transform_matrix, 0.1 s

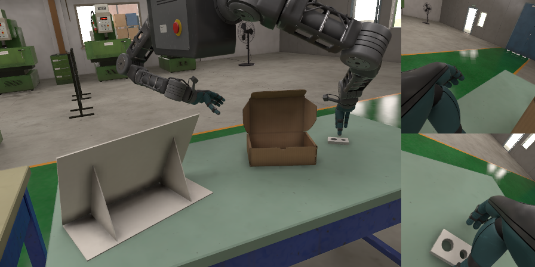R 577 -184 61, -1 -1 -100, 80 61 -1, 76, tips 15 1 124, 21 92 125, 4 92 125, -12 92 121. L 164 94 186, 61 -48 -63, -68 -73 -9, 96, tips 15 25 115, 21 -119 116, 4 -119 117, -13 -120 114. Base. Camera -525 -903 521, 47 81 -35, 85 -52 -7
right matrix: -0.605 0.796 -0.010 0.577 0.796 0.605 -0.009 -0.184 -0.001 -0.013 -1.000 0.061; gripper: 0.076; thumb: 0.015 0.001 0.124; index: 0.021 0.092 0.125; middle: 0.004 0.092 0.125; ring: -0.012 0.092 0.121
left matrix: 0.417 -0.678 0.605 0.164 -0.483 -0.729 -0.484 0.094 0.770 -0.091 -0.632 0.186; gripper: 0.096; thumb: 0.015 0.025 0.115; index: 0.021 -0.119 0.116; middle: 0.004 -0.119 0.117; ring: -0.013 -0.120 0.114
base: 0.000 0.000 0.000

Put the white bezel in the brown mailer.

right matrix: -0.599 0.801 -0.009 0.578 0.801 0.599 -0.007 -0.181 -0.001 -0.011 -1.000 0.031; gripper: 0.068; thumb: 0.015 0.006 0.124; index: 0.021 0.088 0.125; middle: 0.004 0.087 0.125; ring: -0.012 0.088 0.121
left matrix: 0.417 -0.678 0.605 0.165 -0.484 -0.729 -0.484 0.094 0.770 -0.091 -0.632 0.186
